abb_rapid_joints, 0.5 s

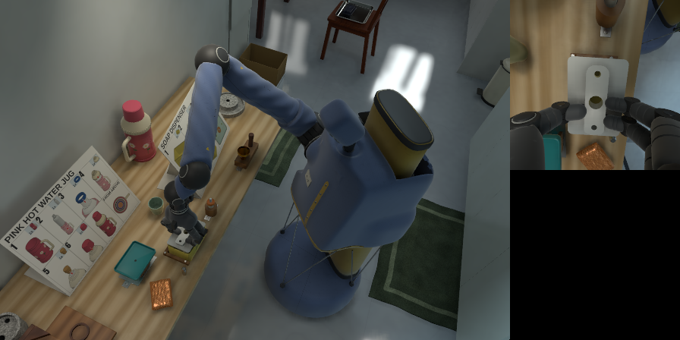R joints 133 9 -113 98 -69 40 38, 694 97 80, -1 1 -100, -77 64 1, 26, tips 0 -24 157, 15 24 159, -15 24 159. Torso joints 377. Camera 718 788 1296, -23 -59 -78, -96 28 6
MoveAbsJ [132.9,9.5,-112.7,98.5,-68.7,39.8,37.5], vmax, fine, tool0;
g_MoveTo 25.8;
Set_thumb [0.0,-24.2,157.2];
Set_index [15.2,24.1,159.0];
Set_middle [-15.2,24.1,158.9];
Set_torso [376.6];

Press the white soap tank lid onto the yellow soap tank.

MoveAbsJ [132.2,9.5,-113.1,99.3,-67.8,38.7,38.4], vmax, fine, tool0;
g_MoveTo 11.2;
Set_thumb [0.0,-10.3,149.3];
Set_index [15.2,12.6,154.0];
Set_middle [-15.2,12.7,153.9];
